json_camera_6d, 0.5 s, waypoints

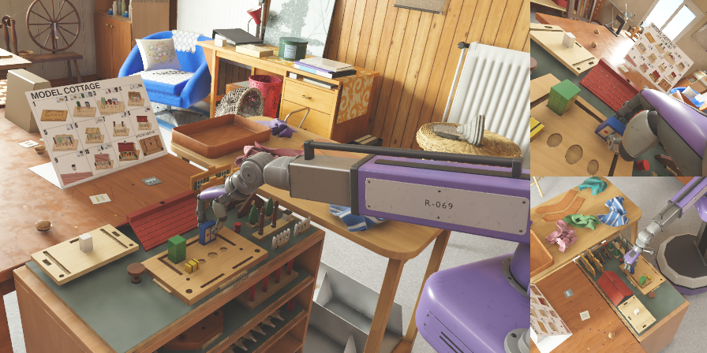R -141 124 1136, -16 89 43, -78 -38 50, 24, tips 15 28 122, 23 67 123, 6 67 122, -8 30 75, -18 31 67. Base. Camera 692, 10 -90 -43
{"arm": {"position": [-0.141, 0.124, 1.136], "rotation": [-0.611, 0.258, -0.748, -0.776, -0.382, 0.502], "gripper": 0.024, "thumb": [0.015, 0.028, 0.122], "index": [0.023, 0.067, 0.123], "middle": [0.006, 0.067, 0.122], "ring": [-0.008, 0.030, 0.075], "little": [-0.018, 0.031, 0.067]}, "base": [0.000, 0.000, 0.000]}

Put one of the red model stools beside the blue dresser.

{"arm": {"position": [-0.113, 0.086, 1.148], "rotation": [-0.619, 0.261, -0.741, -0.772, -0.375, 0.513], "gripper": 0.025, "thumb": [0.015, 0.028, 0.122], "index": [0.023, 0.068, 0.123], "middle": [0.006, 0.067, 0.122], "ring": [-0.008, 0.031, 0.078], "little": [-0.018, 0.033, 0.070]}, "base": [0.000, 0.000, 0.000]}
